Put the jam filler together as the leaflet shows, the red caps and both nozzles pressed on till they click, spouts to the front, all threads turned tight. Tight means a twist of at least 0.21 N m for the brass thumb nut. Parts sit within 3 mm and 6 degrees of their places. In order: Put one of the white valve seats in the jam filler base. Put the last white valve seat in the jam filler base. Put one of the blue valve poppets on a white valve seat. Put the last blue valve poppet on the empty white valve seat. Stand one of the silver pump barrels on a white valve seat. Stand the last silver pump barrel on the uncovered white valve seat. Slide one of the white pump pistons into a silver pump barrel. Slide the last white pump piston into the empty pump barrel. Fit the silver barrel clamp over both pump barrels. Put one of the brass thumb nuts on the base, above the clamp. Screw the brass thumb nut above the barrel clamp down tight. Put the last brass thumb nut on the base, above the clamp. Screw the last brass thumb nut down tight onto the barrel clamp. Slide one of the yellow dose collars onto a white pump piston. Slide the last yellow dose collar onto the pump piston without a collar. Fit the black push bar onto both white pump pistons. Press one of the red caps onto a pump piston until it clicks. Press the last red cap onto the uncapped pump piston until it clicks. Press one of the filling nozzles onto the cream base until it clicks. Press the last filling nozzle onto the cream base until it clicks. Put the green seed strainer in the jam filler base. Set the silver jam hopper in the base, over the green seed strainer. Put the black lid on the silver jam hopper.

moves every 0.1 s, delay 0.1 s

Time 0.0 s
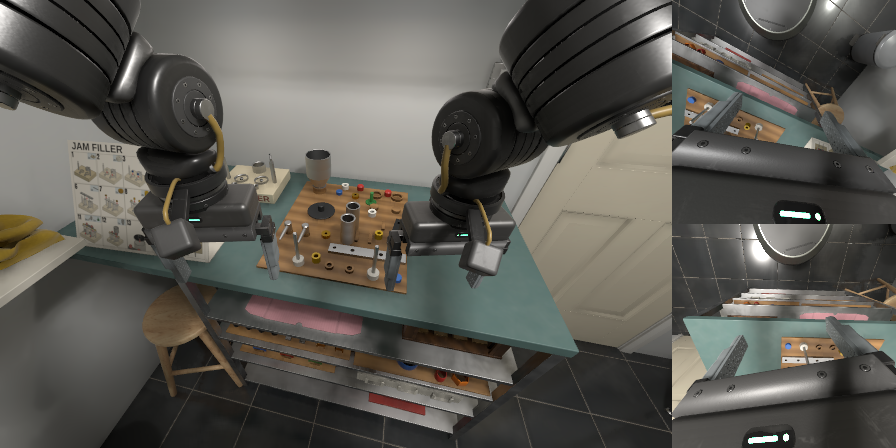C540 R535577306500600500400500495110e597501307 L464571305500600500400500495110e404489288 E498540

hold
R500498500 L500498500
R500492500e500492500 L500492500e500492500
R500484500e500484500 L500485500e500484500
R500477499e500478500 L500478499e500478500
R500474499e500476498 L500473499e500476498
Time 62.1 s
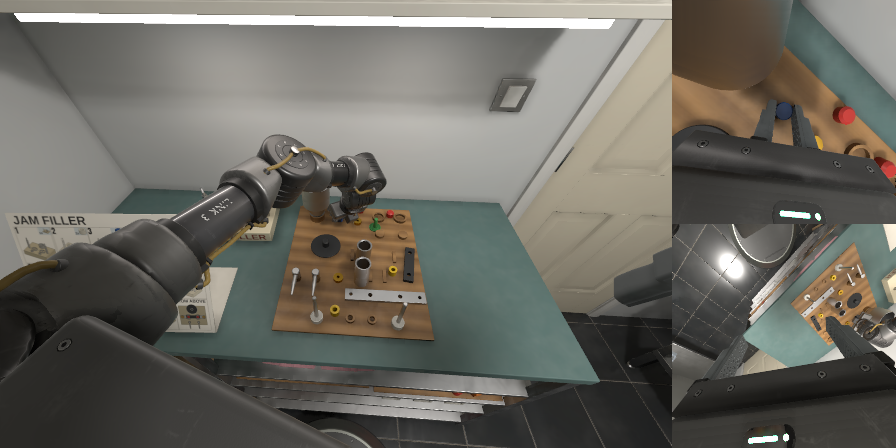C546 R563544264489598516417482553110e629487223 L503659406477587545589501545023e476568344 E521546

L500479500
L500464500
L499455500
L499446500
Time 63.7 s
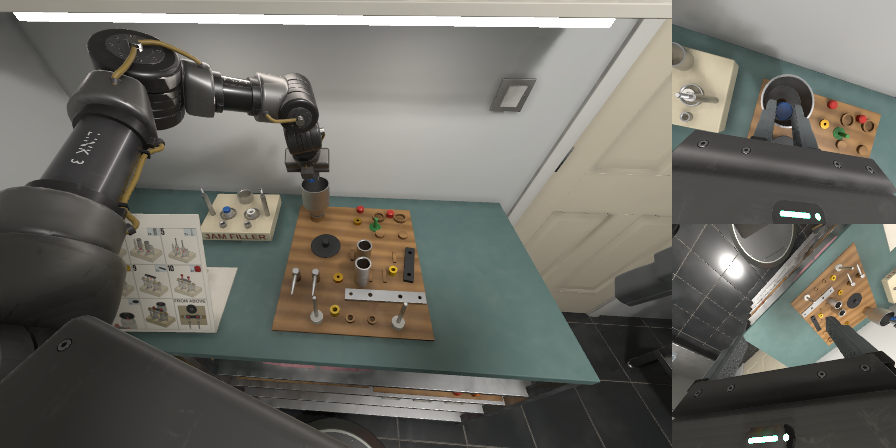C546 R563544264489598516417482553110e629487223 L480616406501587550600501498023e431533349 E521546

L466500500500520499500
L467501499500520499500
L467500499500521500500
L467500498500521500500
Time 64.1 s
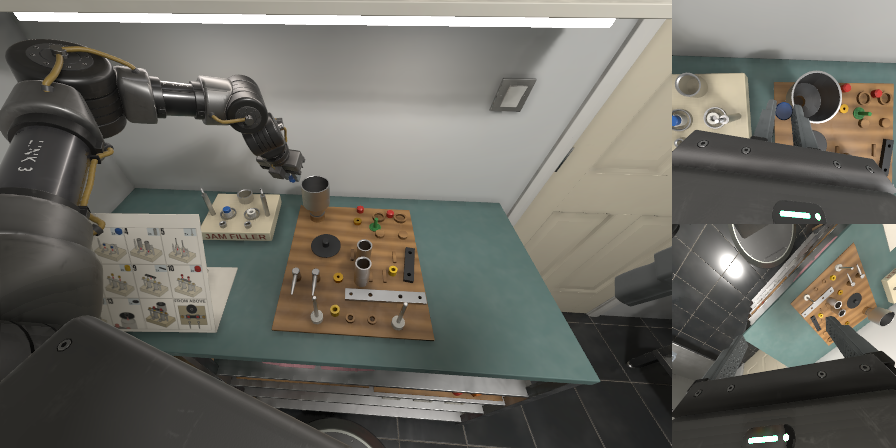C546 R563544264489598516417482553110e629487223 L467616406515587547595500469023e410534344 E521546

L467499498500520500500
L467500498500520500500
L467500499500520500500
L466501499500520499500
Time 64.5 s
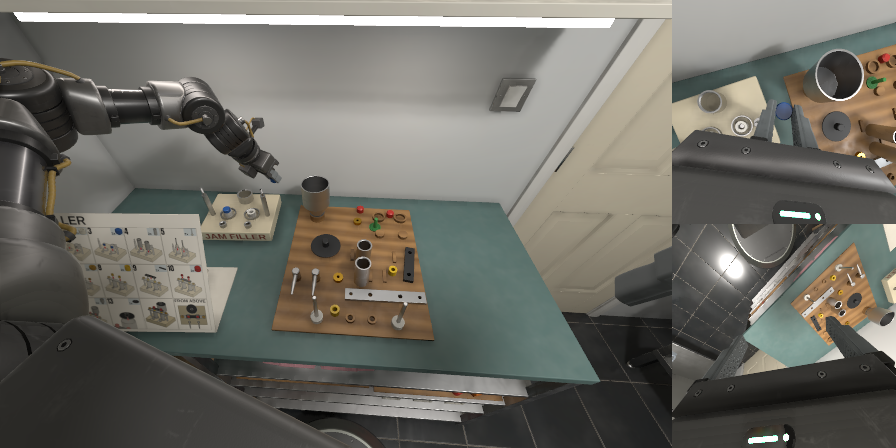C546 R563544264489598516417482553110e629487223 L453616405528587541582500443023e393537336 E521546

L467501499500520499500
L467506498500520500500
L468512497500520500500e488514493
L470525497500518500500
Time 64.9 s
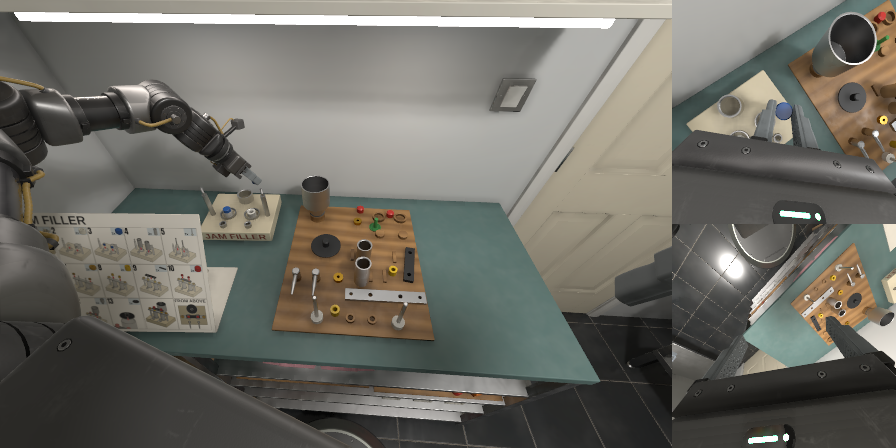C546 R563544264489598516417482553110e629487223 L439618405539587531563500422023e384540330 E521546

L475536498500514500500
L485545499500508501500
L494545499
L500536499
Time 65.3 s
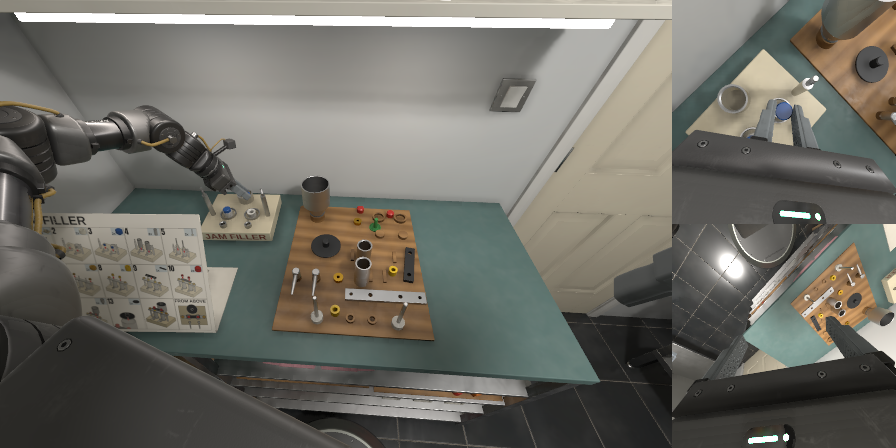C546 R563544264489598516417482553110e629487223 L431633404544587524549500413023e382548330 E521546

L501525500
L501513500
hold
hold
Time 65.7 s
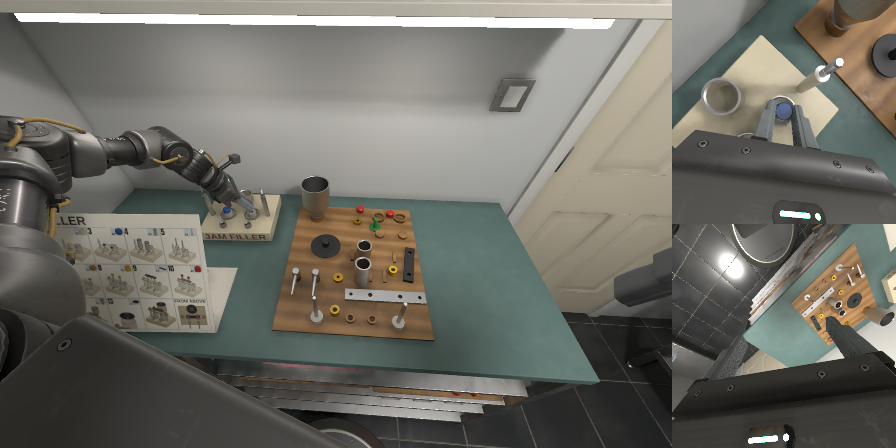C546 R563544264489598516417482553110e629487223 L431642404543587524549500413023e384554332 E521546

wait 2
L500504500500501499500
L499508500
L499511500
L500511500
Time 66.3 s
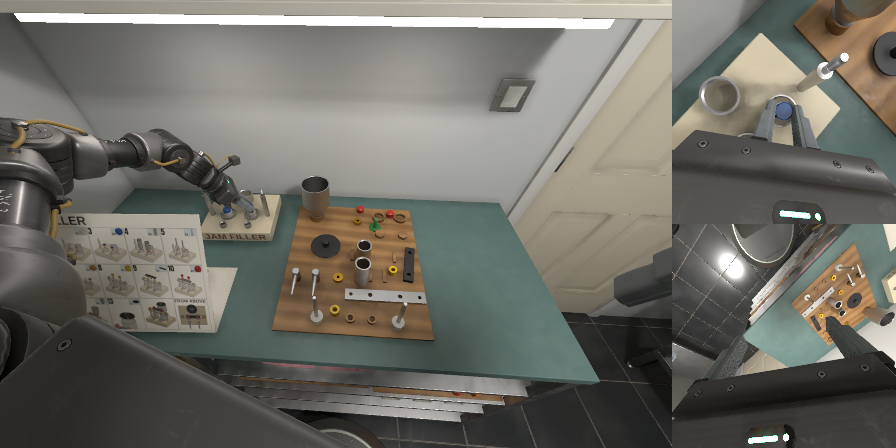C546 R563544264489598516417482553110e629487223 L430644404544586524548499412023e384555332 E521546

L500508499
hold
hold
L500500500500500500510
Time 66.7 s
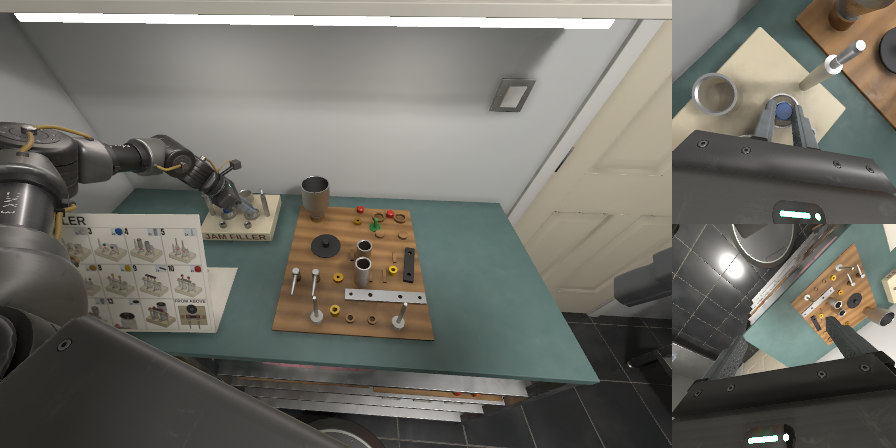C546 R563544264489598516417482553110e629487223 L431647404544586524548500412023e385556333 E521546

L500500500500500500509
hold
hold
L500494500
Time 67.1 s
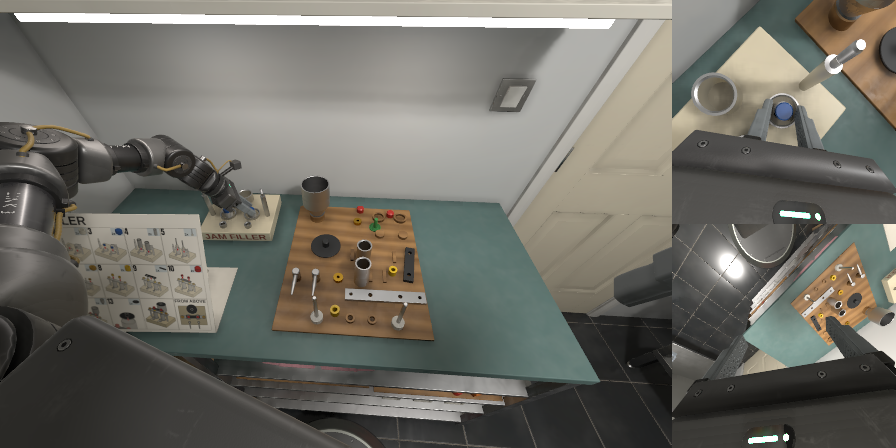C546 R563544264489598516417482553110e629487223 L431647404544586524548500412032e385556332 E521546

L500484500
L500471500
L501459500
L505452498500500501500
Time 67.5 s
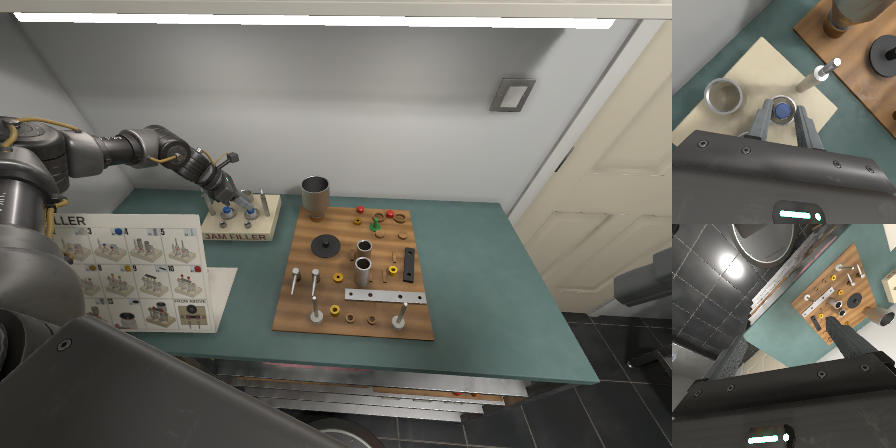C546 R563544264489598516417482553110e629487223 L430639404544586524548500412032e383553331 E521546

L512451494499499501500
L524459488498498503500
L538470483497498504500e507479503
L548483479497497505500e515482509
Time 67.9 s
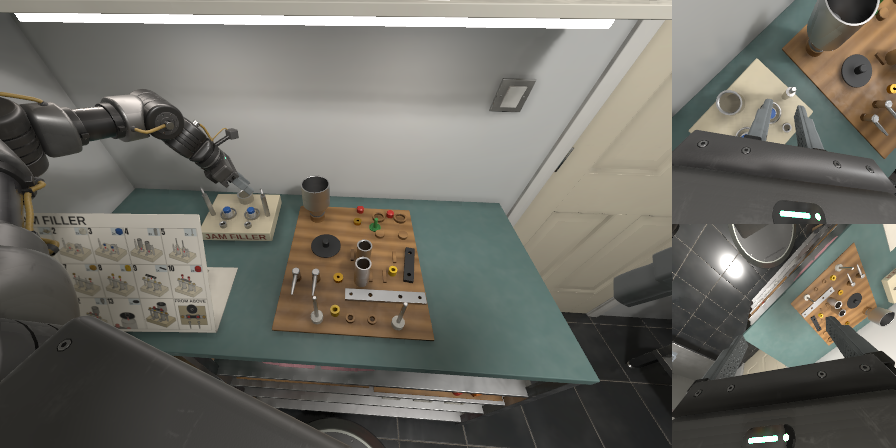C546 R563544264489598516417482553110e629487224 L437621401542588524550500413032e381545329 E521546

L552494476497497505500e520487513
L553501474497497505522e526491517
L552506475496497505500
L552510475496496505500
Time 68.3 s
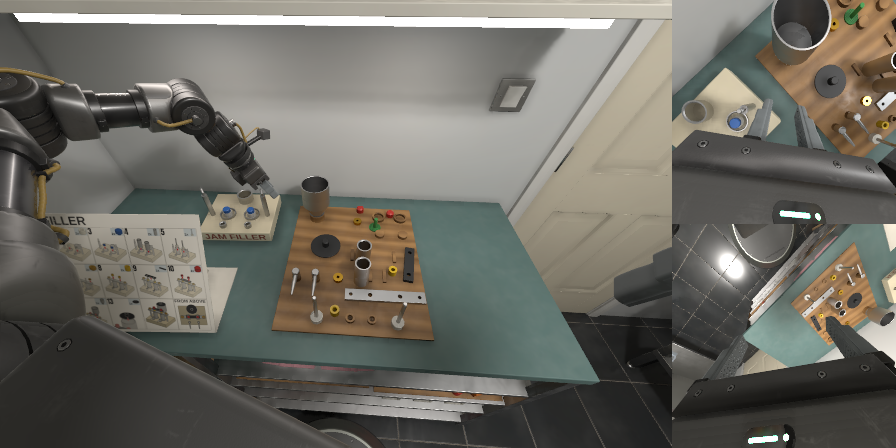C546 R563544264489598516417482553110e629487223 L458619391534591522554500416040e389539334 E521546

L552512475497496505500
L552512475497497505500
L552512475496497504500e550496519
L552513475496496504500
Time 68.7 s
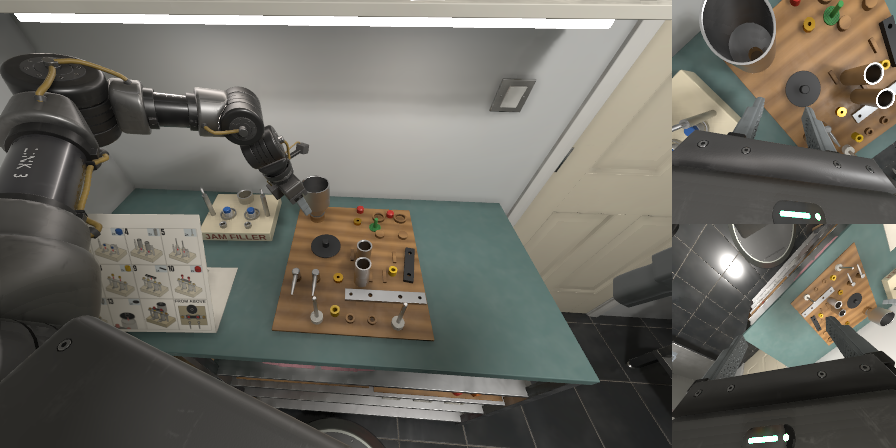C546 R563544264489598516417482553110e629487223 L482624380526595518559500419054e411537345 E521546

L552513474497496504500
L551513475497497505500
L550514475496497505500
L549515476496497504500
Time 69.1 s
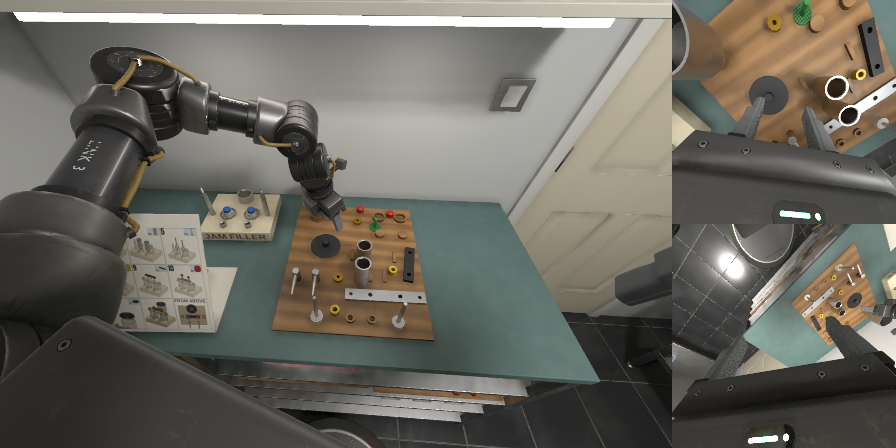C546 R563544264490598516417482553110e629487223 L501629371519597515562500422054e429538349 E521546

L545515478497497503500
L536514483498498503500e545508499
L526513487498498502500e533507498
L514510493e520504498
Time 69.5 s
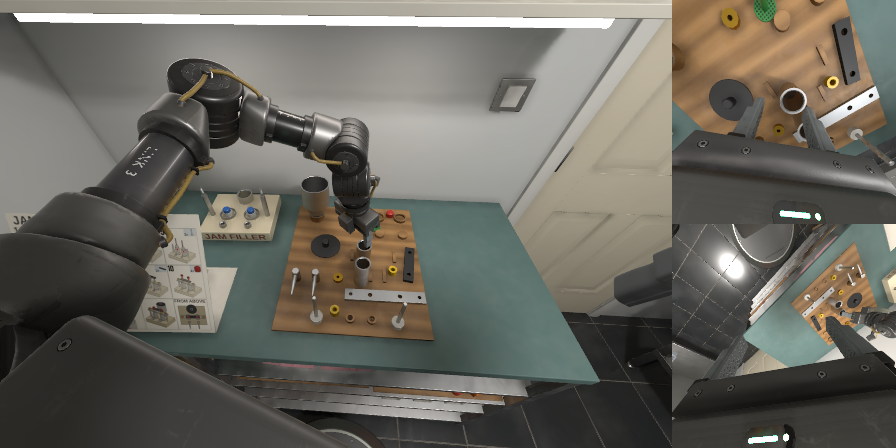C546 R563545264489598516417482553110e629487223 L518636363514598512565500424054e451542351 E521546

Le508503499
L500501500500500500500
hold
hold
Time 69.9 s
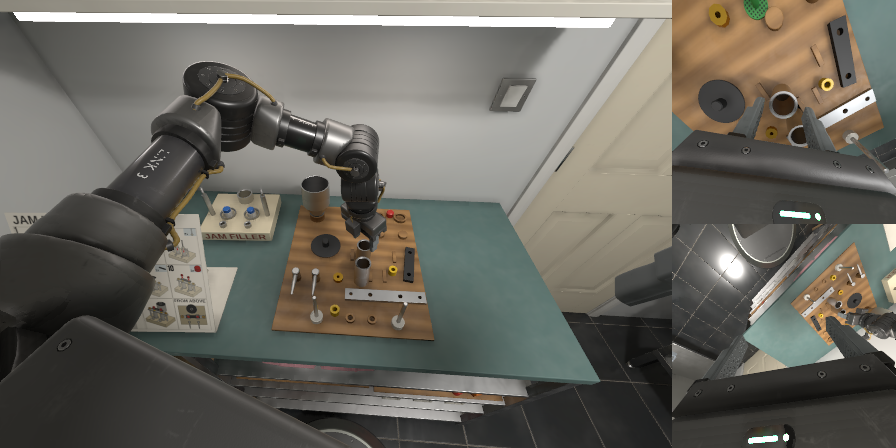C546 R563544264489598516417482553110e629487223 L520637361513599511566500425054e456542350 E521546

L501509500
L501519500
L500524500
L500519501
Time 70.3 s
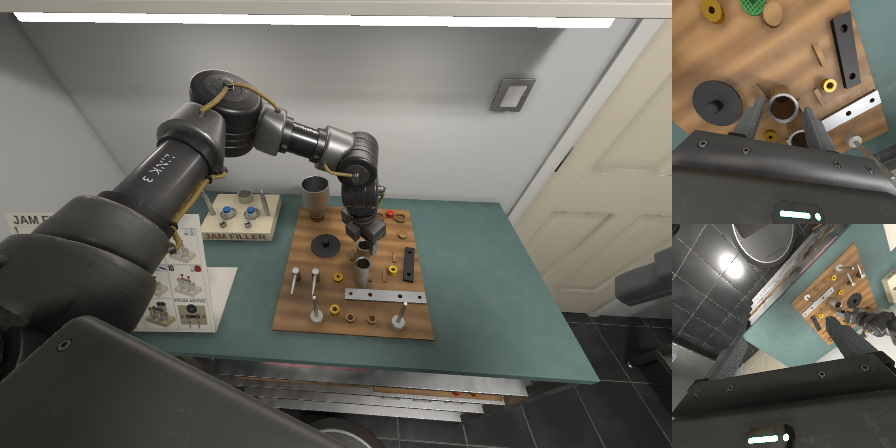C546 R563544264489598516417482553110e629487223 L520642361513599511566500425054e457545350 E521546

L500511500
L500504500
hold
L500499500500500500479
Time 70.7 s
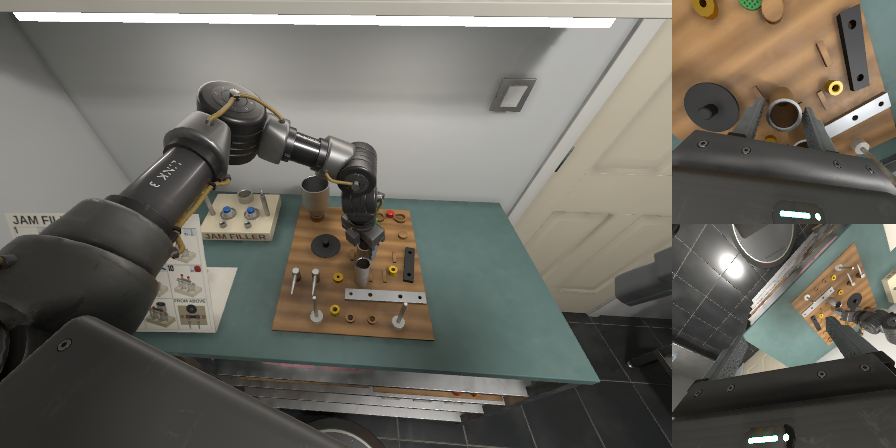C546 R563544264489598516417482553110e629487223 L521646361513599511566500425054e458549350 E521546

hold
hold
hold
hold
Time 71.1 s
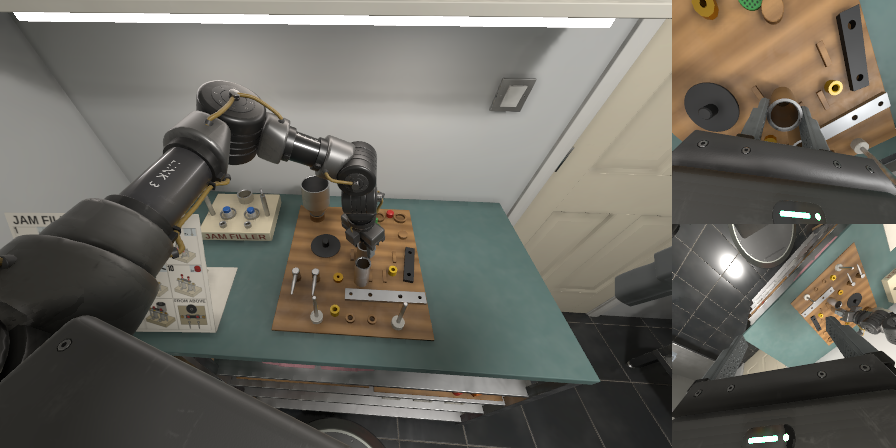C546 R563544264489598516417482553110e629487223 L520646361513599511566500425042e457549351 E521546

hold
L500490500
L498480501
L491473504
L480472506
L465478511
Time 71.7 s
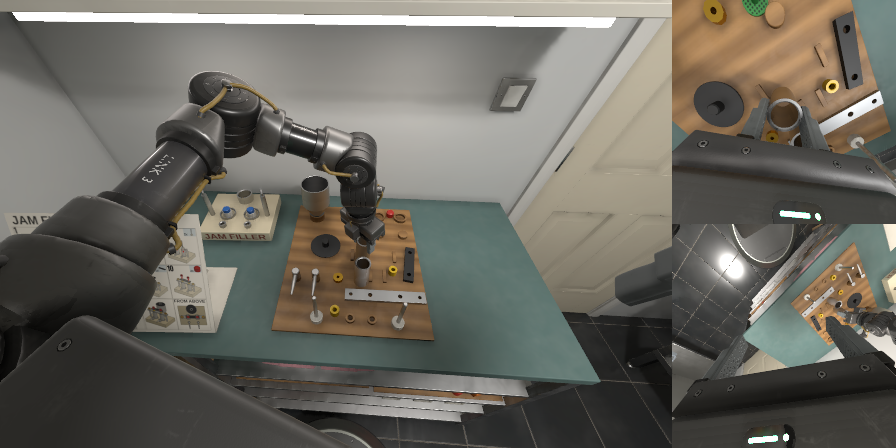C546 R563544263489598516417482553110e629487223 L519640362513599511566500425042e455545350 E521546

L453486514500499500500
L445492515
L445492515e450491496
L445492514e450490493
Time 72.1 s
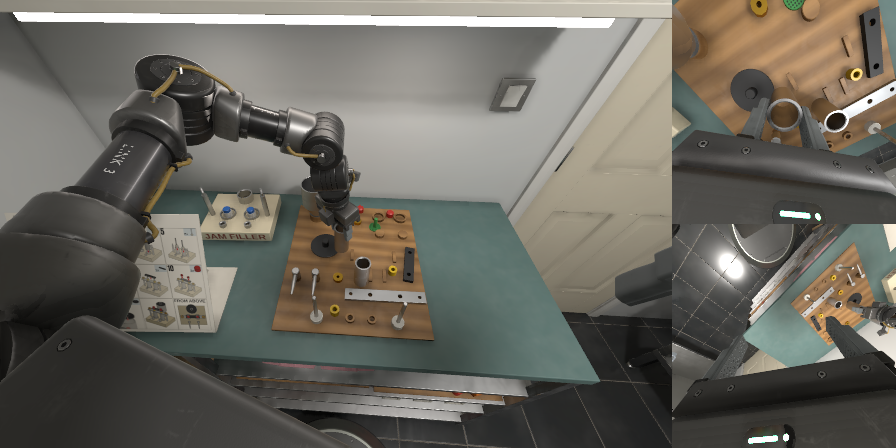C546 R563544264489598516417482553110e629487223 L502633367513598511567500425042e438540351 E521546

L446490512500499500500
L445491511
L444491513
L445492513
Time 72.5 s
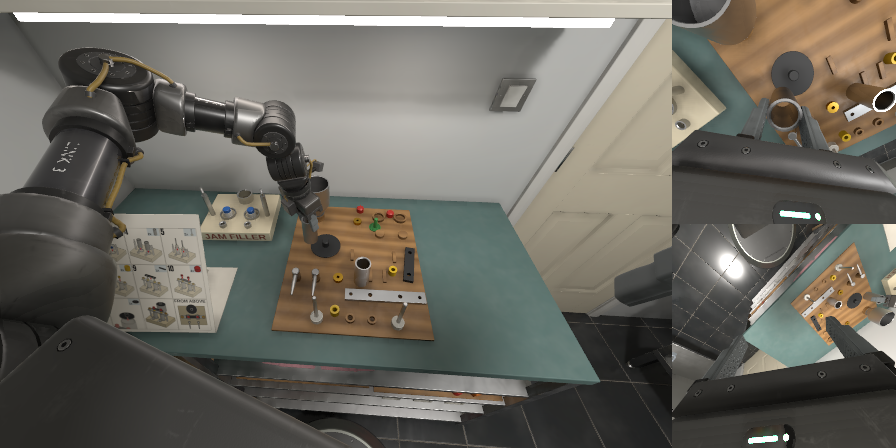C546 R563544264489598516417482553110e629487223 L479630373513599511567500426042e417537347 E521546

L446491514500499500500
L446491515e462497482
L446491517500499501500e468497483
L448491518e472498484
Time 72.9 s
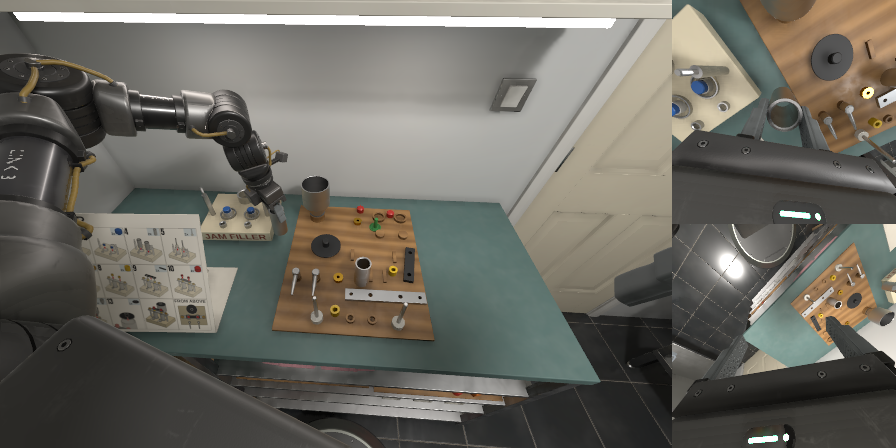C546 R563544263489598516417482553110e629487223 L456627378513599511568499426042e399537340 E521546

L448491520e477500486
L449491523501499500500e482499488
L449491526e486503491
L452491528e494505497
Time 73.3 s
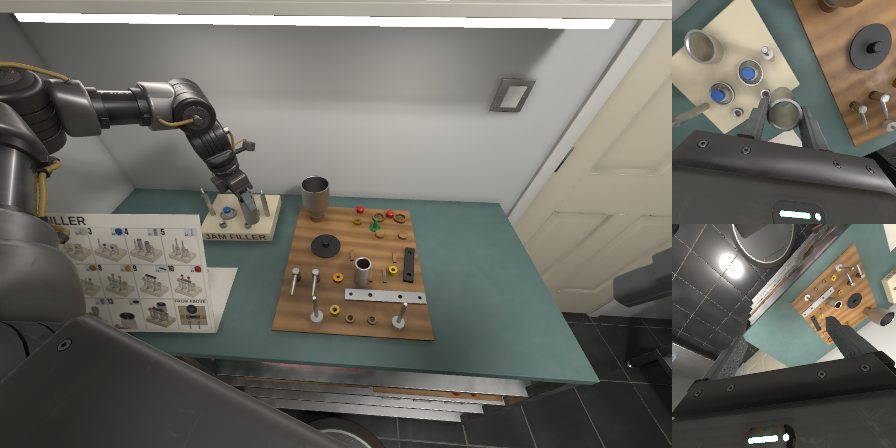C546 R563544264489598516417482553110e629487223 L435624387513599511568500427042e389537334 E521546

L454492530500499500500e501505502
L461498530e509503507
L468504527
L480511519
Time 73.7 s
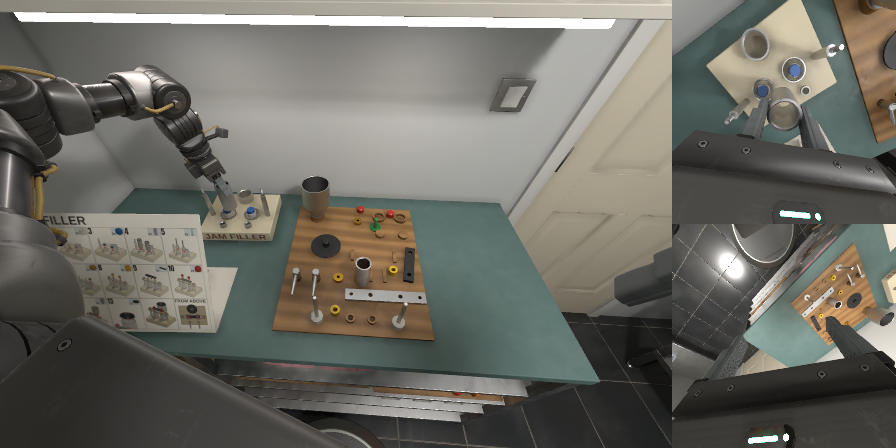C546 R563544264489598516417482553110e629487223 L416622399513599511569499428042e389539334 E521546

L491514510e507515507
L498510503e502512503
hold
hold
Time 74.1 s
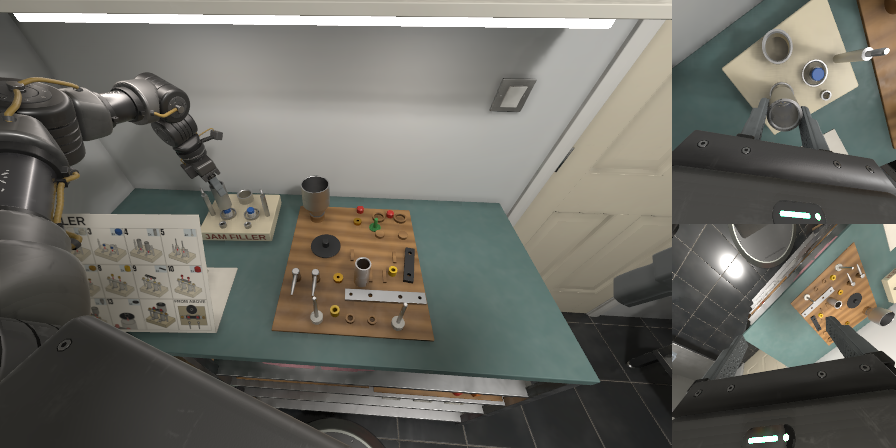C546 R563544263489598516417482553110e629487223 L410627404512599511569500428042e392543337 E521546

hold
hold
hold
L499503499500499501500
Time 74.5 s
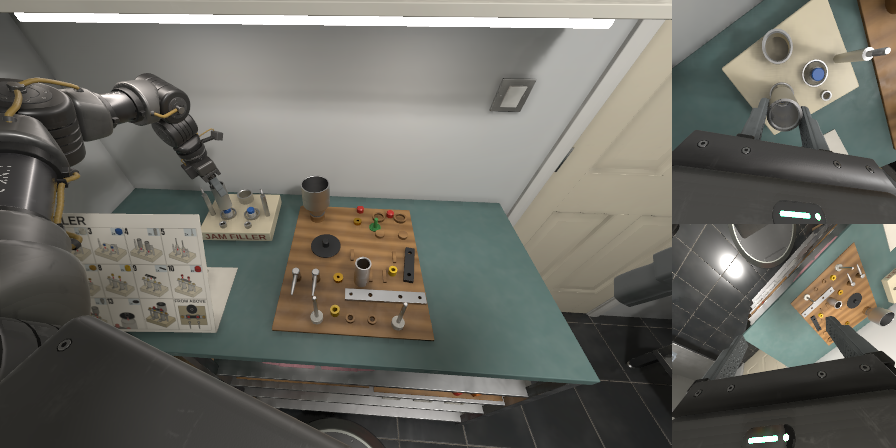C546 R563544264489598516417482553110e629487223 L410627404512599511569500428042e392543337 E521546

L499507498
L500512498
L500516499
L500518500
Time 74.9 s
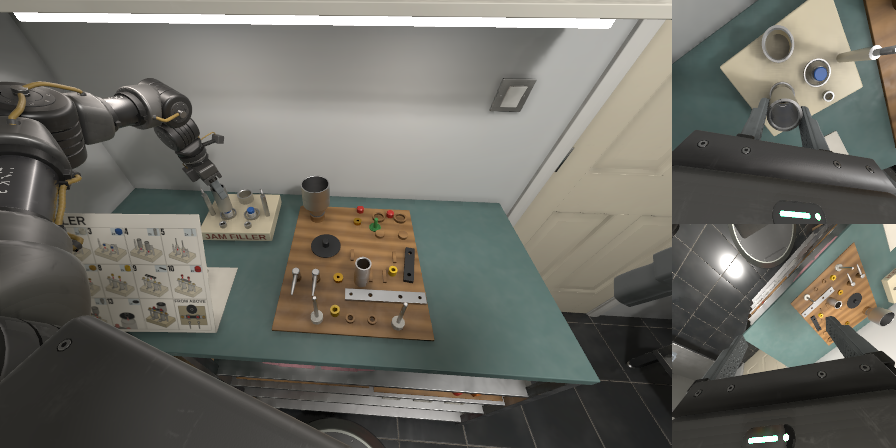C546 R563544264489598516417482553110e629487223 L410630404512599511570500428042e392545337 E521546

L500516500
L500509500
L500502499
hold
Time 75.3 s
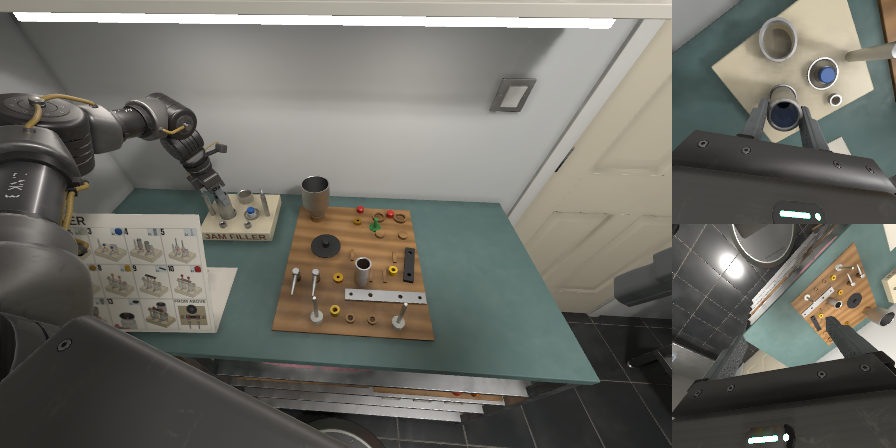C546 R563544263489598516417482553110e629487223 L410637404512599511570500428042e393548337 E521546

hold
L500500500500500500500
L500501500500500500510
L500501500500500500507
hold
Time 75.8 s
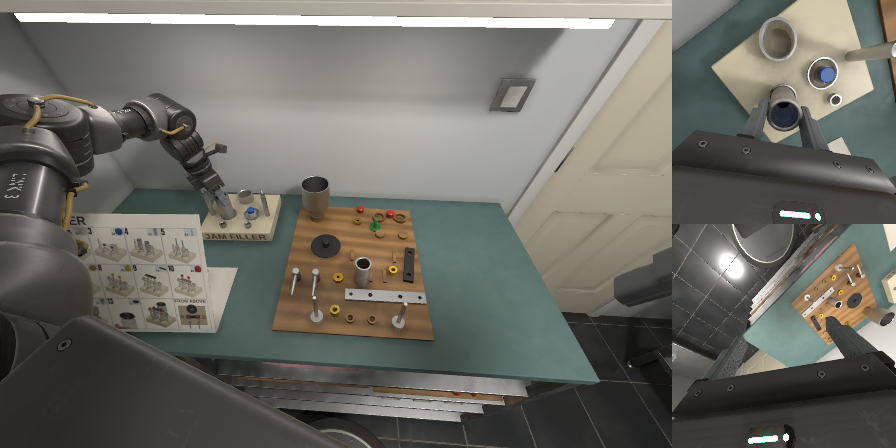C546 R563544264489598516417482553110e629487223 L410637404512599512570500428042e392549338 E521546

L500500500
L500494500
L500485499
L504473497
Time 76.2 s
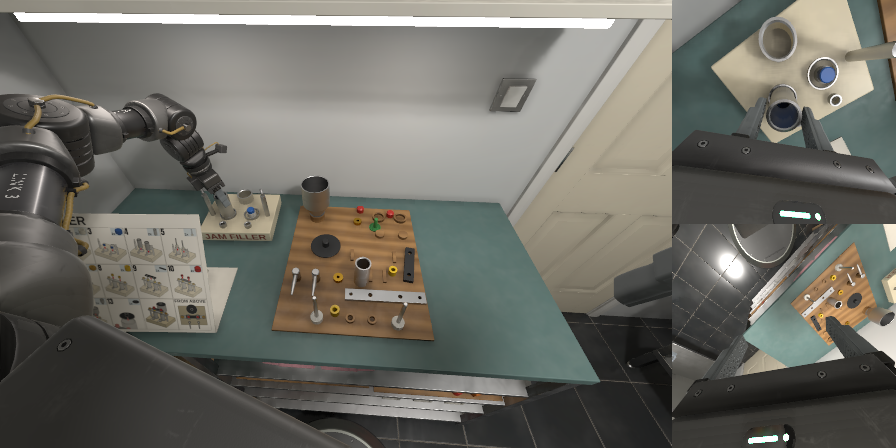C546 R563544264489598516417482553110e629487223 L410637404512599512570500428049e392548337 E521546

L511464495
L522463489501500499500
L534471482501500499500
L544482477501501499500
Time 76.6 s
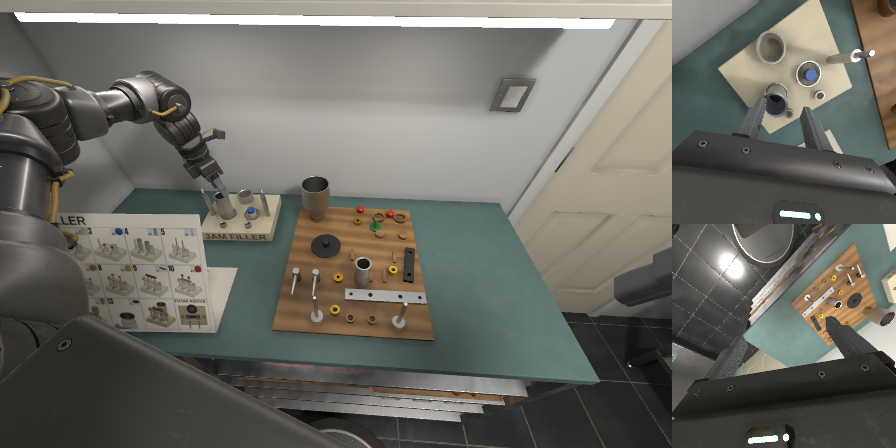C546 R563544264489598516417482553110e629487223 L416622401512598513570501428049e389541334 E521546

L549491474501501498500e497494497
L551499473501501498504e501497500
L552504473501501498500e504501503
L552508473501501498500e509504507
